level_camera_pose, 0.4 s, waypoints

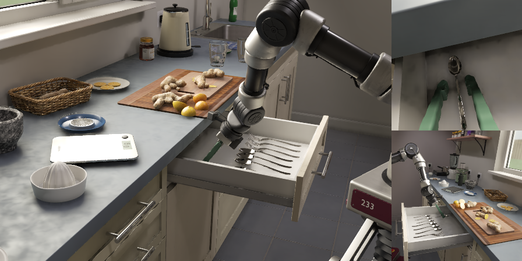R 39 684 1434, -51 84 20, 36 0 93, 33. Camera 702, 1 36 93, 100 -4 0
R510671609449584520536500593033

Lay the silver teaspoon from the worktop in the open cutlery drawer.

R517654606449584520537500593033
